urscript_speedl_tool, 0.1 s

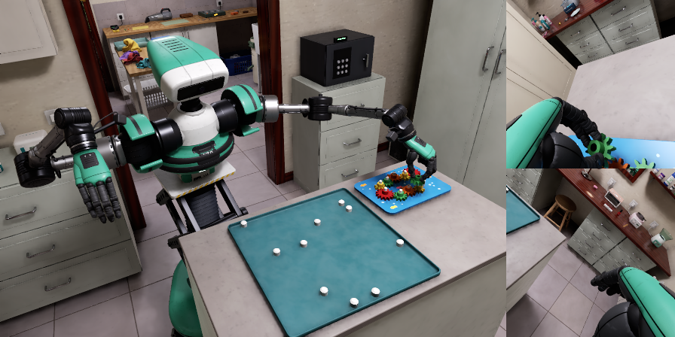R -392 517 723, -1 100 0, 50 0 -87, 96, tips 15 -12 123, 21 106 124, 4 106 125, -13 107 122, -28 104 102. L 501 695 1019, 0 100 -1, -86 1 52, 13, tips 15 -32 124, 24 -60 125, 6 -60 125, -10 -43 56, -22 -42 51. Base. Camera 1665, -4 52 85, 100 7 0

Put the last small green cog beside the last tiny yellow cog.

speedl(in_tool([0.000, 0.000, 0.000, 0.00, 0.00, 0.00]), a=5) # right
rq_move(0) # right
set_thumb([0.000, 0.000, 0.000]) # right
set_index([0.000, 0.000, 0.000]) # right
set_middle([0.000, 0.000, 0.000]) # right
set_ring([0.000, 0.000, 0.000]) # right
set_little([0.000, 0.000, 0.000]) # right
speedl(in_tool([-0.165, -0.035, 0.019, 0.01, -0.03, -0.18]), a=5) # left
rq_move(255) # left
set_thumb([0.000, 0.000, 0.000]) # left
set_index([0.000, 0.000, 0.000]) # left
set_middle([0.000, 0.000, 0.000]) # left
set_ring([0.000, 0.000, 0.000]) # left
set_little([0.000, 0.000, 0.000]) # left
set_base([0.000, 0.000, 0.00])
